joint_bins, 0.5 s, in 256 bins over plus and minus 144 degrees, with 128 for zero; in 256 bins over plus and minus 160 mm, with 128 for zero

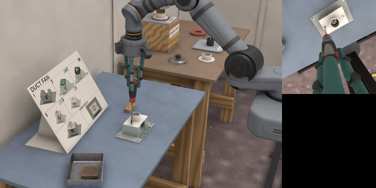R joints -22 30 41 81 -19 68 -40, 635 -2 1059, 1 0 -100, 23 -97 1, 31. Torso joints 875. Base. Camera 2 1384 1792, 35 -82 -45, -91 -40 2

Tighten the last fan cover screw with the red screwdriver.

120 137 131 123 127 132 179 0 128 128 128 128
